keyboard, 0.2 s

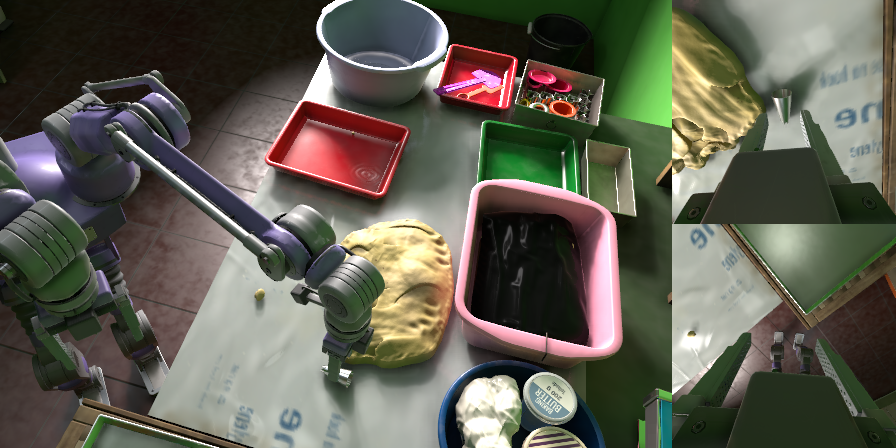R -285 729 347, 0 100 0, -87 0 -49, 80. L 49 899 405, -1 100 0, -45 0 -89, 39. Camera 965, 4 79 62, 100 -5 0

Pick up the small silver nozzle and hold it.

L> a1 f11 s1 k1 q1 x3
